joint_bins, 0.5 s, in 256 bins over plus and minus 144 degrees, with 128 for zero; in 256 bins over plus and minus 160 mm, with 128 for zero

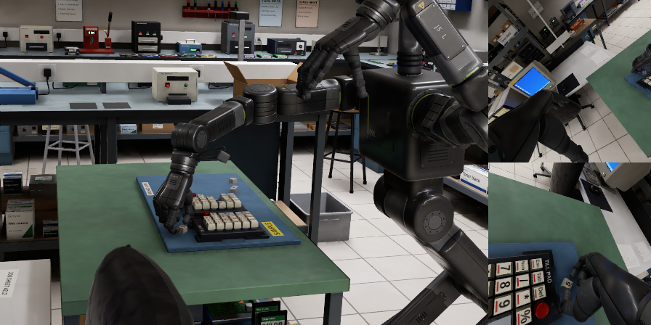R joints 90 -2 -99 41 96 -57 -4, 618 53 18, -16 -16 -97, 66 71 -22, 11, tips 18 28 106, 17 65 107, 6 43 74, -10 40 66, -22 39 60. L joints 124 72 -68 91 88 -105 18, 419 442 412, 0 0 -100, -100 0 0, 96, tips 15 12 123, 21 -106 124, 4 -106 125, -13 -107 122, -28 -104 102. Torso joints 252. Base. Camera 909 1575 589, -27 -93 -25, -96 27 4

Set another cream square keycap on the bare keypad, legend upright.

128 128 128 128 128 128 128 16 128 132 128 129 124 128 128 128 128 128 128 128 128 128 128 128 128 128 128 128 128 128 255 128 128 128 128 128 128 128 128 128 128 128 128 128 128 128 128 128 128 128
